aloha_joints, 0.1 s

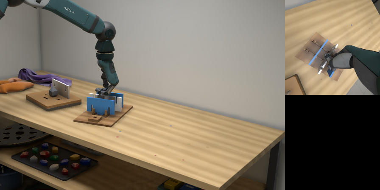R joints 29 41 79 60 54, 575 -240 94, -8 60 -80, 10 -79 -60, 0, tips 51 61 109, 20 43 118, 5 41 112. Torso joints 612. Base. Camera -719 -1240 602, 81 50 -30, 54 -84 3
[0.500, 0.719, 1.384, 1.045, 0.943, 0.00, 0.051, 0.061, 0.109, 0.020, 0.043, 0.118, 0.005, 0.041, 0.112, 0.612, 0.000, 0.000, 0.000]

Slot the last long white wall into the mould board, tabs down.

[0.500, 0.722, 1.386, 1.040, 0.943, 0.00, 0.050, 0.062, 0.109, 0.020, 0.043, 0.118, 0.005, 0.041, 0.112, 0.612, 0.000, 0.000, 0.000]
